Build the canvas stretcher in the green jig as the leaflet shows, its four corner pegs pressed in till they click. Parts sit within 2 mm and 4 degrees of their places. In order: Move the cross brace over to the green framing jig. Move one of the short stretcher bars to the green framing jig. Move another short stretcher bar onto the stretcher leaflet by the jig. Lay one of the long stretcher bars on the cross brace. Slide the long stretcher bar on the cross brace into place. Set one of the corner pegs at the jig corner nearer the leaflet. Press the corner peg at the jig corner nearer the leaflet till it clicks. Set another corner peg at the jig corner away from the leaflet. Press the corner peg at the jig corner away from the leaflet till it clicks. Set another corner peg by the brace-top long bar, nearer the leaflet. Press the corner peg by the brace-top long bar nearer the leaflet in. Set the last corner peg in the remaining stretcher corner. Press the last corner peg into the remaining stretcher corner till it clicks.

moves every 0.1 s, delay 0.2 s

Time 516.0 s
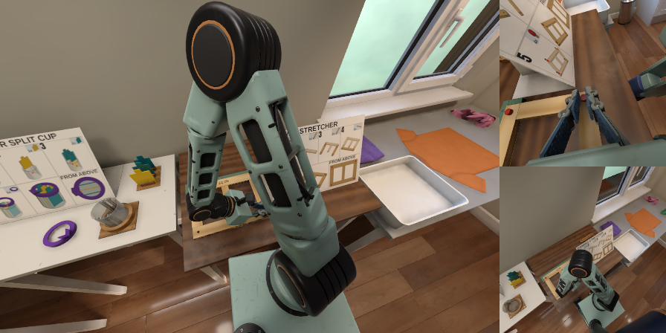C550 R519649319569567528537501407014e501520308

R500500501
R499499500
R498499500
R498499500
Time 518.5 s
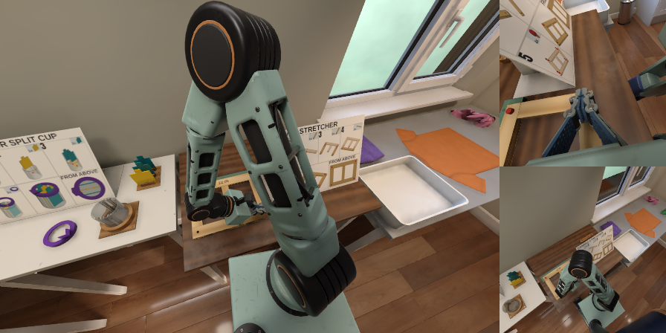C550 R518649319569567528537501407000e500521308

hold
R500506501
R500499501
R501490501e515489493
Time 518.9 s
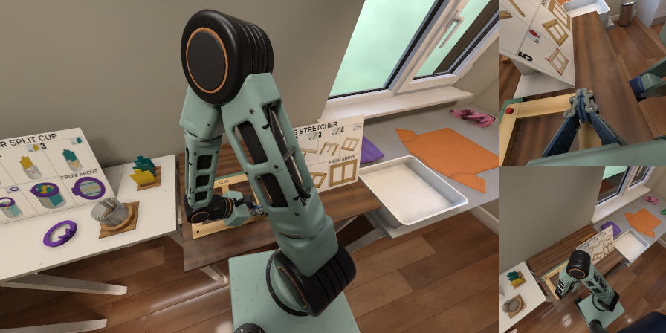C550 R518649319570566528537501407000e498522309

R499482504
R491484517
R483491533500500500535
R482496545
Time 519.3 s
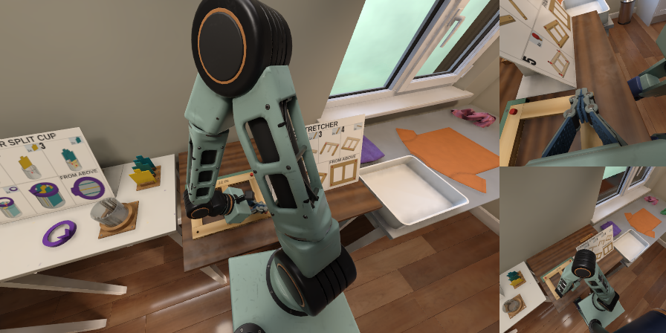C550 R518645319568568527537501407000e504517305

R484498550500500499500
R489500552
R494500553
R500500555501500500500
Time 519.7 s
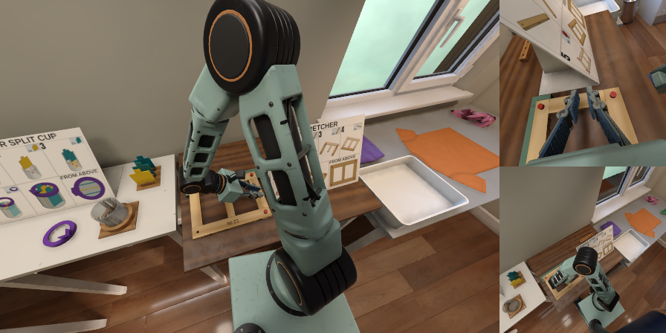C550 R511642337569568526536500407025e506519309

R505500554
R512500552
R518499551501500501500e514509517
R524500549e517509517
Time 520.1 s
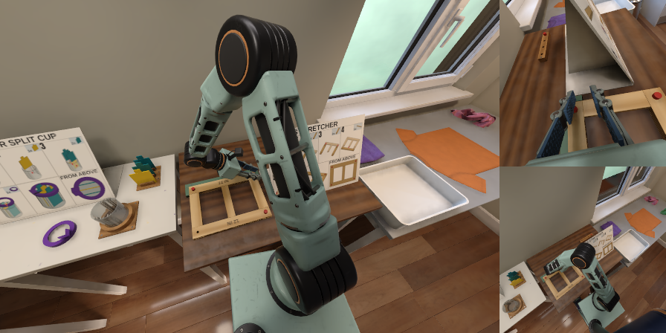C550 R510642360569568525535499406035e507524317

R528500547
R532500543
R536500541501500500500
R539501537
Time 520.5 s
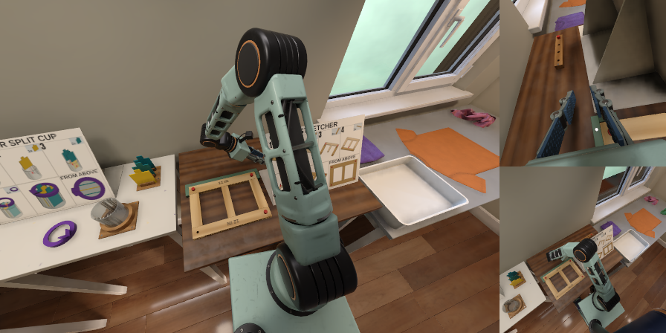C550 R520642381569568525534499406035e514529324

R542500535
R543499531500500500500
R545500529
R546500527501500500500
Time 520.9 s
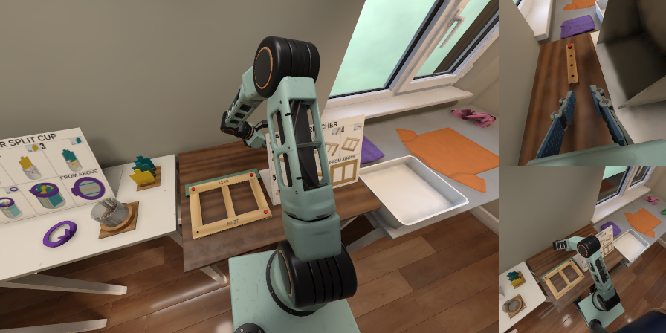C550 R537642398569568524533500406035e521532329

R548500525e524506507
R549500522e525507506
R550500520500500500500
R549499517
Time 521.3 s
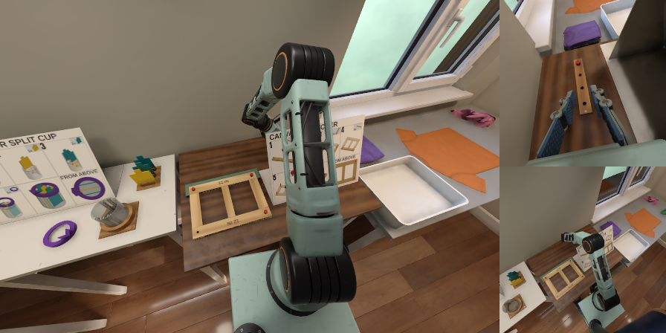C550 R557642410570568524532499405035e530535333

R546499515501500500500
R539499511
R528500507
R514500504500500500500
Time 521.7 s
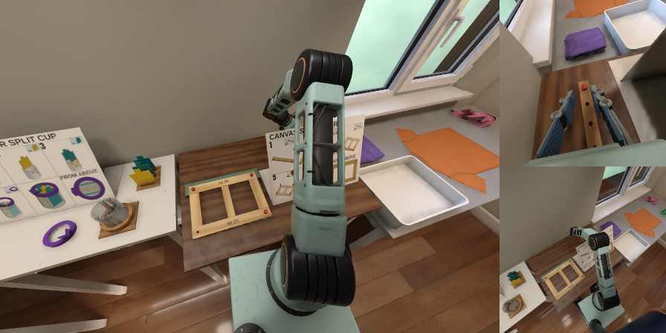C550 R579641418570568523532499405035e540538335

R504500501
R500500500
hold
R500501500
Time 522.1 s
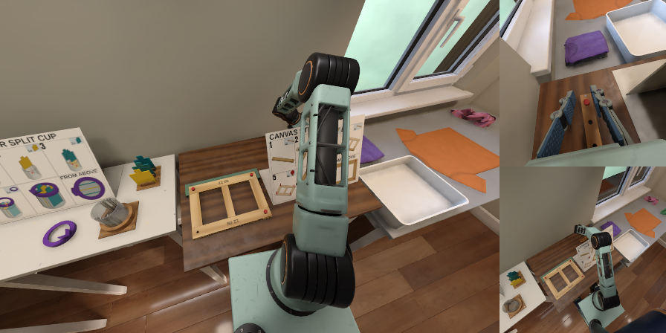C550 R586641420569568523532499405035e543539336

R500508500
R500516500501500500500
R500518500
R499515499
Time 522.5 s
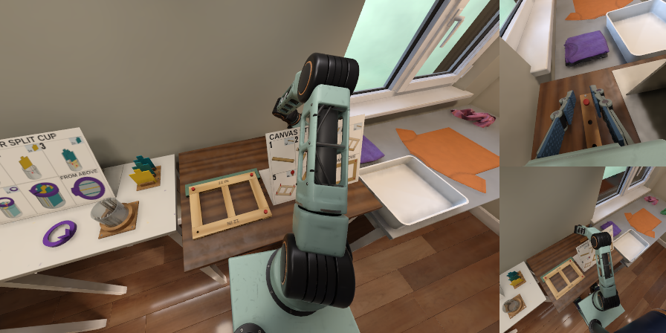C550 R586643420570568523532500405035e543540336

R500508500
R500503500
hold
R500500500500500500465
